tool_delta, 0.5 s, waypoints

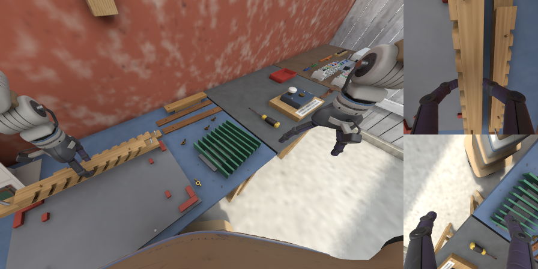R 331 340 245, 0 100 0, -94 0 33, 126, tips 0 -74 146, 0 74 147. L -392 427 220, -1 100 1, -57 -1 82, 38, tips 0 27 145, 0 -28 146. Base. Camera 530, 0 76 65, 100 0 0

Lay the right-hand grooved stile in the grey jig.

R499500501500500498500i500500500 L503489533502500499485t500476491i500535486 B500500500
